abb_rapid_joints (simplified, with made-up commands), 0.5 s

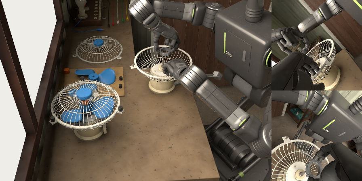R joints 110 32 -72 93 140 -115 -86, 380 -126 1013, 0 0 -100, -98 22 0, 41, tips 15 18 124, 23 74 125, 7 75 125, -10 43 56, -22 42 51. L joints 79 34 -57 109 117 -64 -43, 394 -23 944, -6 -43 -90, 31 85 -43, 25, tips 15 -27 125, 21 -67 125, 4 -67 125, -12 -68 121, -27 -69 109. Torso joints 172. Base. Camera 997 760 1698, -37 -67 -64, -87 48 -1
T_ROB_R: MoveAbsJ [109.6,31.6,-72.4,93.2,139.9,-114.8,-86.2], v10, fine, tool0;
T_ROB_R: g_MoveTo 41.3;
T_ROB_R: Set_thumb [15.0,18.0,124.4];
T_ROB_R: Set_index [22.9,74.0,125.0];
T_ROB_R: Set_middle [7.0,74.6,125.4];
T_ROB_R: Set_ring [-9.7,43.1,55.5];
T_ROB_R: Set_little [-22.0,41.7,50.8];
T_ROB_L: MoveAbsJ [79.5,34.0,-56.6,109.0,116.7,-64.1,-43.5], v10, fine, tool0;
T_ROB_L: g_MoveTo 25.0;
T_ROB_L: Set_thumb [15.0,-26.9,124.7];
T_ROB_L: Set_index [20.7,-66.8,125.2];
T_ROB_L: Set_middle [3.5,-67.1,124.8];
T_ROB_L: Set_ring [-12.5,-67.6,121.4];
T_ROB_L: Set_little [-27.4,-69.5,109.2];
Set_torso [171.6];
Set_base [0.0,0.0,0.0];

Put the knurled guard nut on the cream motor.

T_ROB_R: MoveAbsJ [110.2,32.7,-84.4,96.3,136.5,-110.0,-100.2], v150, fine, tool0;
T_ROB_R: g_MoveTo 26.4;
T_ROB_R: Set_thumb [16.2,35.2,121.3];
T_ROB_R: Set_index [22.6,66.2,123.9];
T_ROB_R: Set_middle [5.7,65.5,123.5];
T_ROB_R: Set_ring [-9.8,42.5,55.6];
T_ROB_R: Set_little [-21.7,41.7,50.8];
T_ROB_L: MoveAbsJ [79.4,34.0,-56.6,109.0,116.7,-64.0,-43.6], v10, fine, tool0;
T_ROB_L: g_MoveTo 25.3;
T_ROB_L: Set_thumb [14.9,-27.0,124.7];
T_ROB_L: Set_index [20.8,-66.8,125.5];
T_ROB_L: Set_ring [-13.0,-67.2,121.4];
T_ROB_L: Set_little [-27.7,-69.4,109.0];
Set_base [0.1,0.0,0.0];
